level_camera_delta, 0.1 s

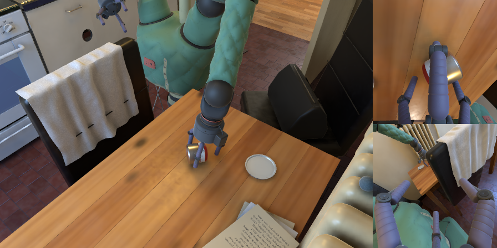R -265 534 1092, 41 26 -88, -89 -9 -44, 102. L 40 730 597, -16 99 -3, -97 -17 -18, 91. Camera 757, 0 71 71, 100 1 0

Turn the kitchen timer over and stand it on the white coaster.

R500500500500500500501 L500500500
